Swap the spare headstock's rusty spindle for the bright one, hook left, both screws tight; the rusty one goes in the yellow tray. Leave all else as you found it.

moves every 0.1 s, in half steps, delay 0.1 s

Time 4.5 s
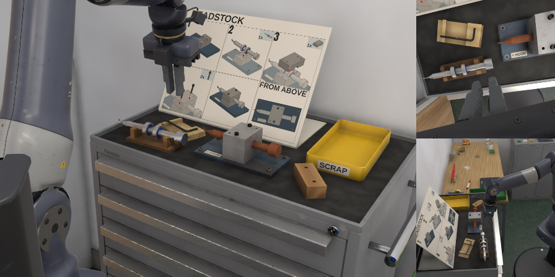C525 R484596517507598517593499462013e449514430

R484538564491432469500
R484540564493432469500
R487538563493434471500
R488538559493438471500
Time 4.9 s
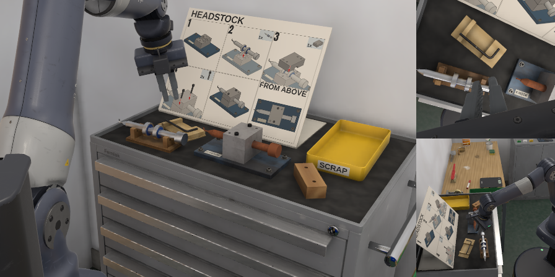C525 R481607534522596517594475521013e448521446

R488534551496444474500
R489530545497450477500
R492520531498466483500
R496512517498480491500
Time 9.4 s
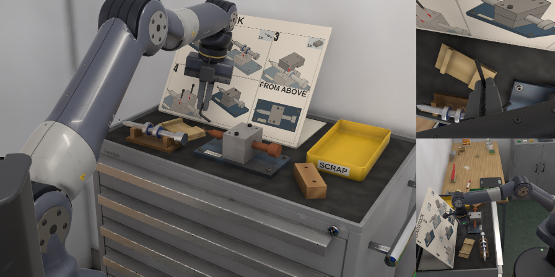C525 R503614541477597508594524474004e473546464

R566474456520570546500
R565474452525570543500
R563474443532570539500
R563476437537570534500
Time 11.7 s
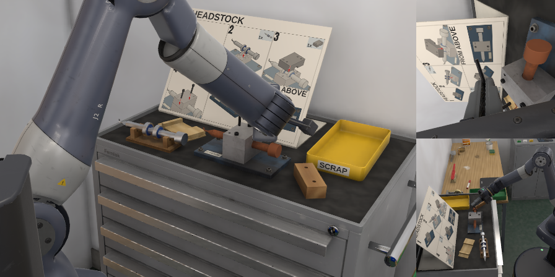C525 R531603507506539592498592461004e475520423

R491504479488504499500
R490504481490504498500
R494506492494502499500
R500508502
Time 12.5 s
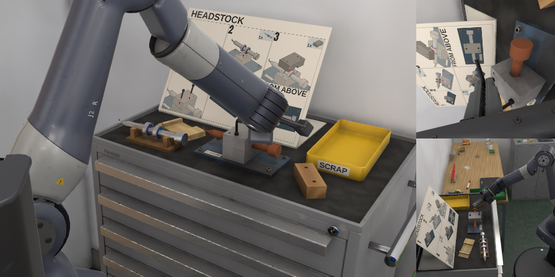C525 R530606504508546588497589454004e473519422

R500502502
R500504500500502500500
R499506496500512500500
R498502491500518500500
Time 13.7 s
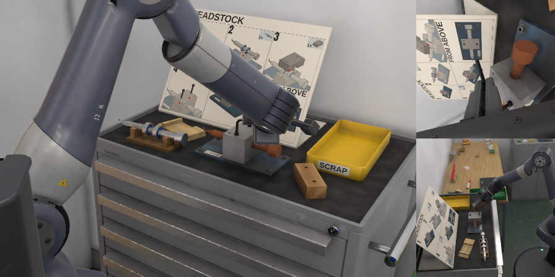C525 R530607505500546589502589454004e477521423

R498504500500498500509
R500500500
hold
hold
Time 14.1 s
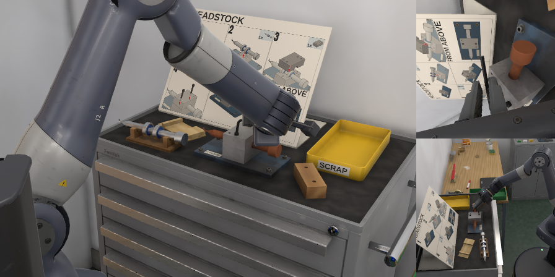C525 R530608505499546589502589454013e477521423

R499496494
R499492487
R498490481496500499500
R497490479488500499500
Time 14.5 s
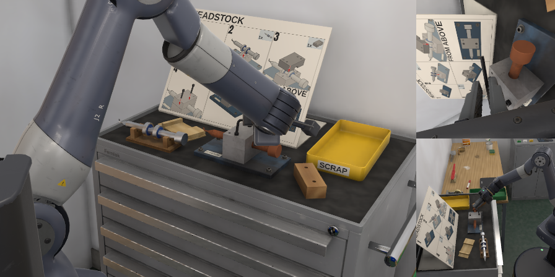C525 R530607504499546589502589454013e476520422

R492492482467500500500
R487494487447500499500
R486496490435500499500
R486500490430502500500
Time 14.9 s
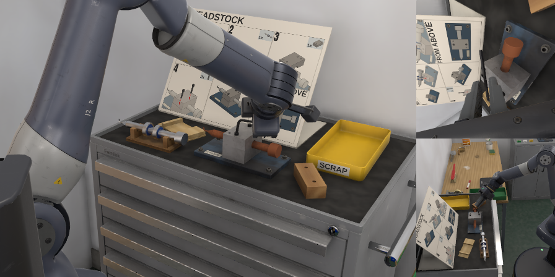C525 R528605500498570571503571430013e468516421

R488508489428502499500
R489514487428502499500
R489518487430502500500
R490520489438502499487
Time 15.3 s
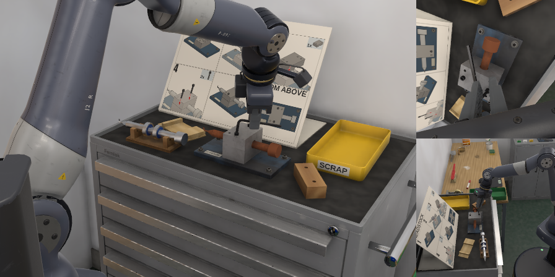C525 R526607497499597525502525403013e468520431

R493520494461502499500
R497518497484500500500
R505510512496500501500
R515504532500502500500
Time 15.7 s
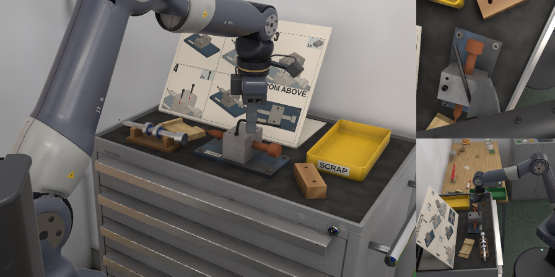C525 R525611496500600501501501400000e470523437

R510502552500504500500
R497498563500506500500
R473498561500506500500
R451498548502506500500
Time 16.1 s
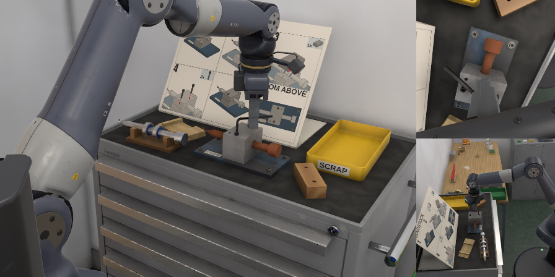C525 R526611508500600500498500400000e473530446

R436498528502506500500
R430498502500508500500
R436498474500508500500
R450498453502506500500
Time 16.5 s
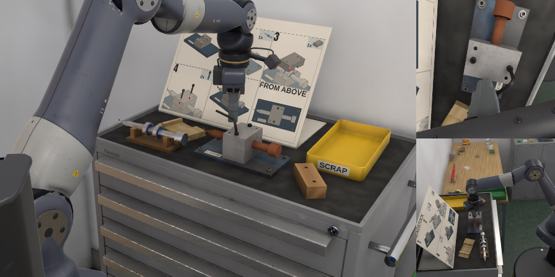C525 R514611513500600500493500400000e468527446

R470500437501506502500
R495500429500506502500
R524500436500506500500
R546498447500506500500
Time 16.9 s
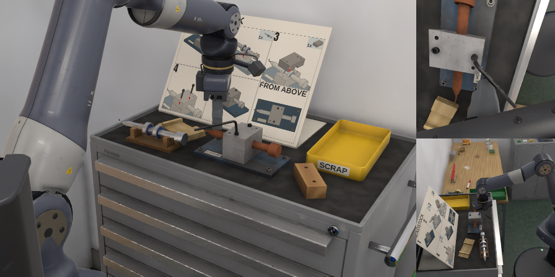C525 R508611501500600500489500401000e462520437

R561498469498506500500
R569498494498506500500
R565500522500506500500
R551500543500506500500
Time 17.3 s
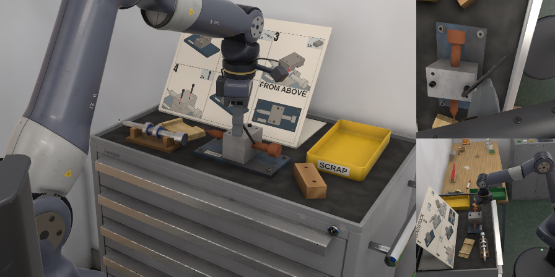C525 R522611495500600500483500401000e469523437

R529500558500506500500
R504498567500506500500
R477498562500506500500
R455498551500506500500
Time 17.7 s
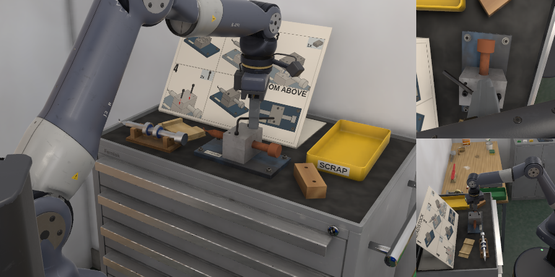C525 R526611508499600500479500402000e473530446

R439498531502506499500
R431498506502506499500
R435498478502506500500
R447498456500506502500
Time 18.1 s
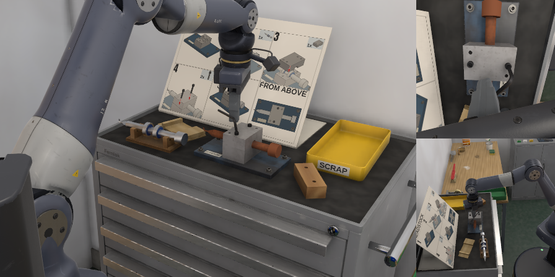C525 R515611513500600500475500403000e468527446

R468498439500506502500
R490500432500506500500
R518500434500508500500
R543498442500508500500
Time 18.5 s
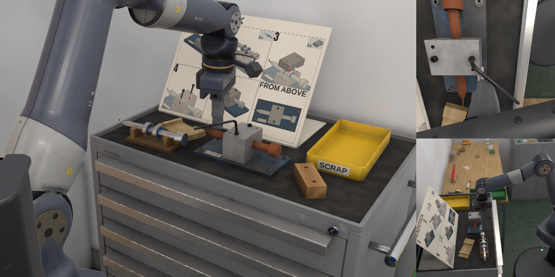C525 R508611502500600500471500404000e462520437

R560498465500506500500
R566500489498506500500
R564500517498506500500
R554498540500506500500
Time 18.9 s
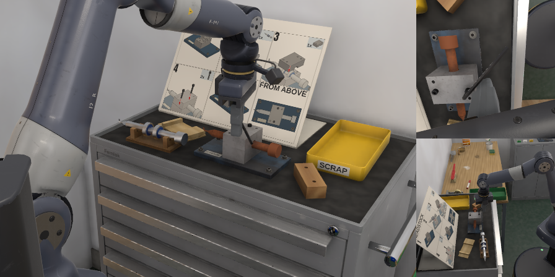C525 R521611494500600500465500406000e469522436

R533498557500506500500
R511500566500506500500
R481500563500506500500
R458498556502506500500
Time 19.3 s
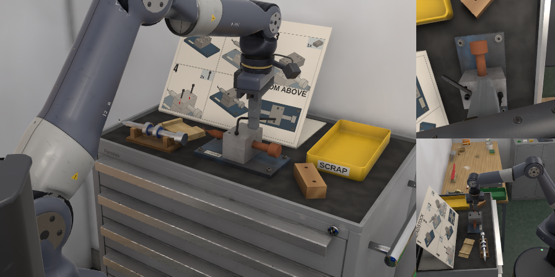C525 R527611505499600500461500408000e474528444

R446496534502506499500
R441498515500506498500
R447498497500504500500
R460498488
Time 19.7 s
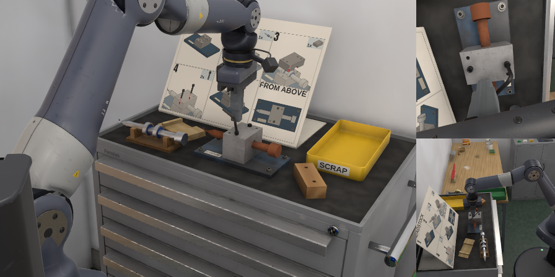C525 R517611514500600500457500410000e469528447

R478498489502502500500
hold
hold
hold
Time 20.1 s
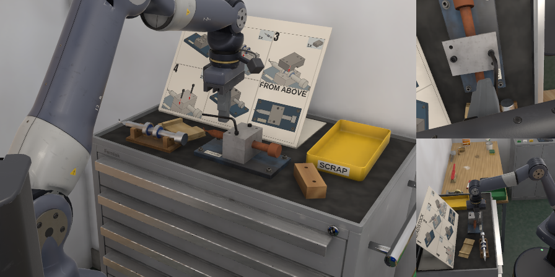C525 R511611512500600501456501410000e466525445

hold
hold
hold
hold
R488500483500502500500
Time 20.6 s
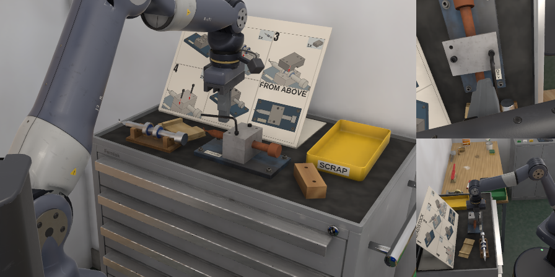C525 R511611512500600500456500410000e466526445

R475500465500504500500
R478498445500504500500
R493498435500506500500
R518498434500508500500
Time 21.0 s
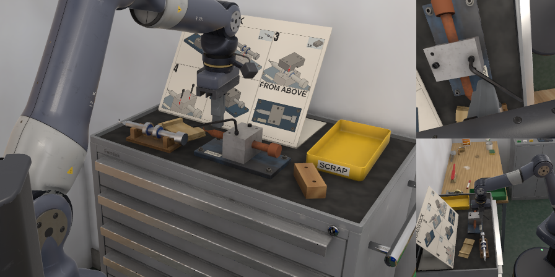C525 R508611504500600500453500412000e463522440

R539498441500506500500
R558500463500506500500
R567500487498506500500
R567500514498506500500
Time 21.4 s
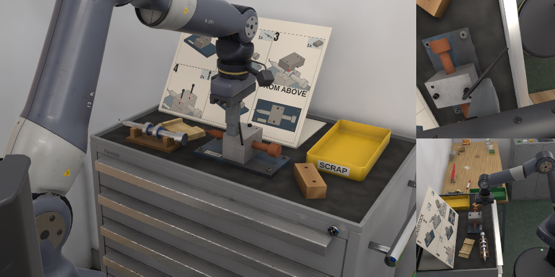C525 R519611494500600500448500414000e466520434

R555498538500506500500
R536498556500506500500
R511498564500506500500
R482498566500506500500
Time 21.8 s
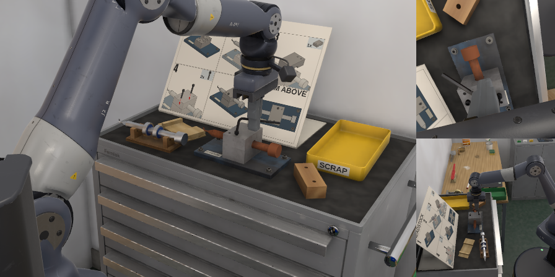C525 R527611505499600500444500417000e473528443

R460498556500506500500
R442498535502506500500
R431498514502506500500
R431498485502508500500
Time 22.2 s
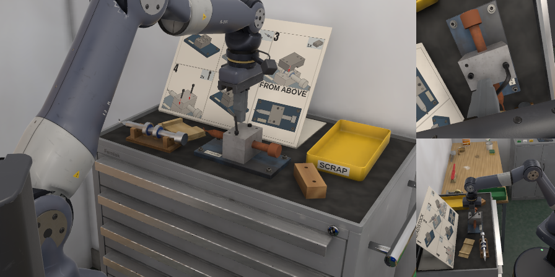C525 R518611513499600500441500419000e471529447

R441500461500508500500
R463498442500506500500
R485498433500506500500
R512500433500506500500
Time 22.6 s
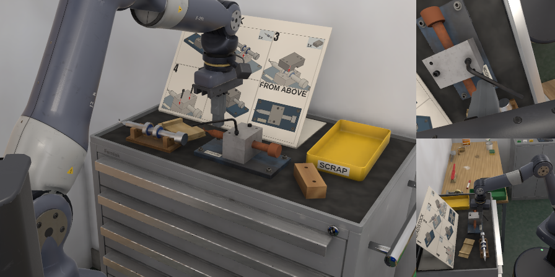C525 R508611502500600500436500423000e462520437

R535500441500506500500
R555500460500506500500
R568498482500506500500
R568498510498506500500
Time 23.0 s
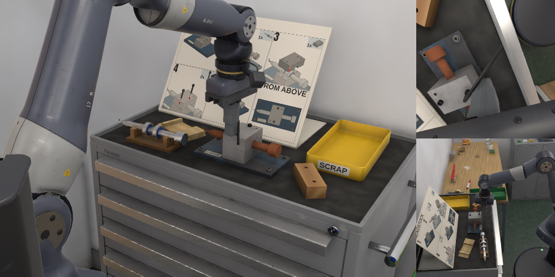C525 R516611494500600501433501425000e464519433

R558500533498506500500
R539500553500506500500
R517498566500506500500
R488498567500506500500
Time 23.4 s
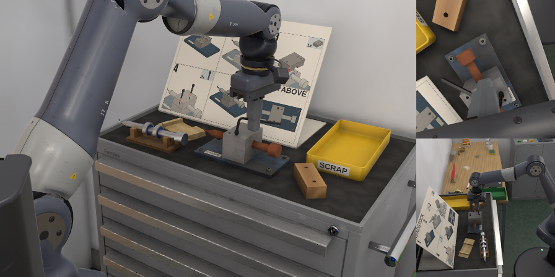C525 R527610504500600500430500429000e473528443

R463498559500506500500
R445498538502506500500
R434498517502506500500
R433498488502506500500
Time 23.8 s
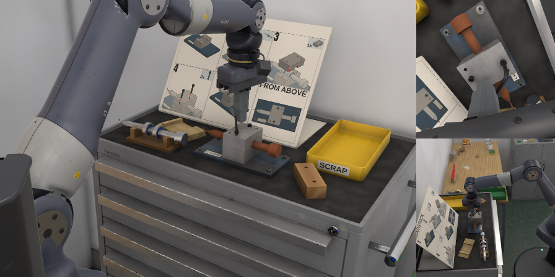C525 R517611513500600500426500432000e469528447

R439498465500504500500
R457498446
R479500433500502500500
R509500430
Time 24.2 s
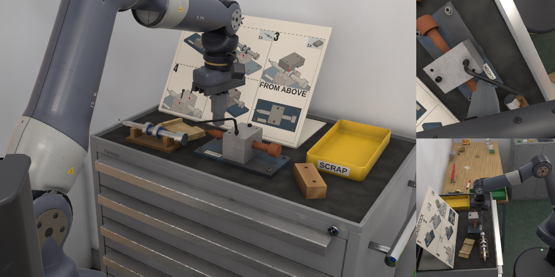C525 R508611503500600500425500434000e462520438

R532498438
R547498458
R553500476
R549500491
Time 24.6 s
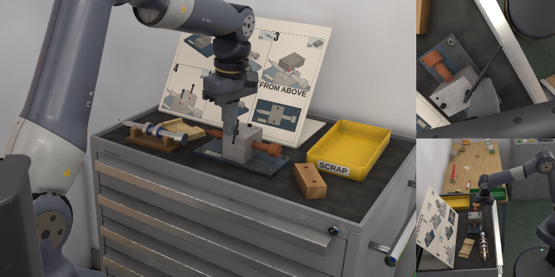C525 R516610493499600500425500434000e465519434

R539498501
hold
R499492498
R493466496
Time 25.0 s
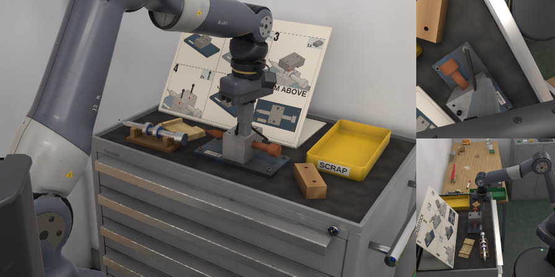C525 R521610494499600500425500434000e467521435

R497446497
R512460501
R524486502500500500522
R524502502
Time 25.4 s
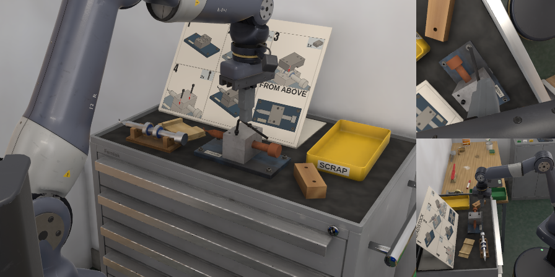C525 R524602494499600500425500434002e467521434

R516504502
hold
hold
hold
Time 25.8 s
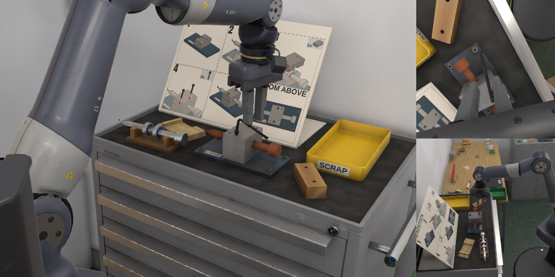C525 R526603494499600500425500434022e469522435

hold
R501506494505504503500
R501512488511508507500
R501518488510508509500
R499520494507506506500
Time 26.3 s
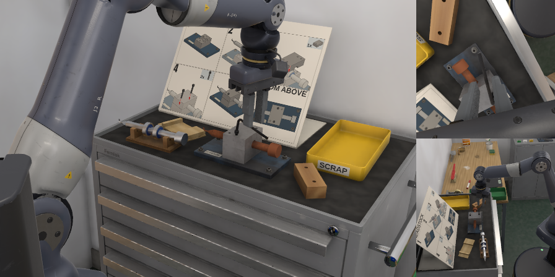C525 R526604493497600504423500437022e469521433

R499522496503504503500
R498518500502502500478
hold
R498502500
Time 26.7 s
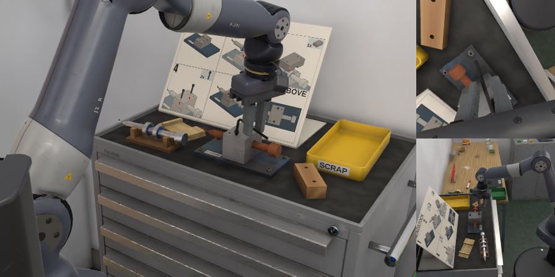C525 R526609492494600508421500439015e471521433

hold
hold
hold
R500498500498496500500
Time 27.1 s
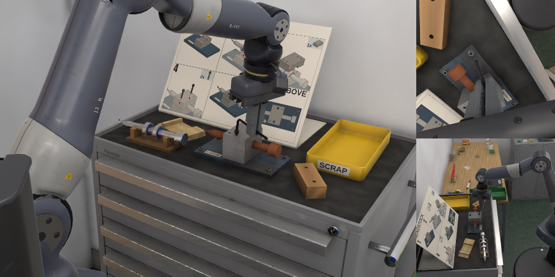C525 R526609492495600508421500439004e470521433

R504496507493478494500
R511492515490456489500
R513494524492434490500
R515496530496420493500
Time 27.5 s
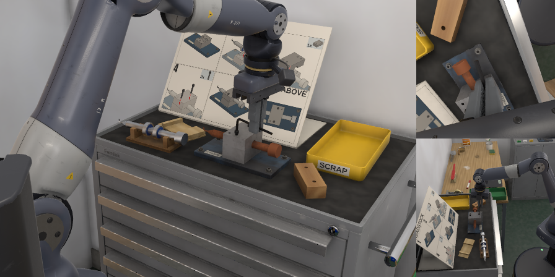C525 R528608494498600502437500422004e471523435

R510498535497414495500
R505500538500412498500
R499500539500408498500
R491502539500408498500
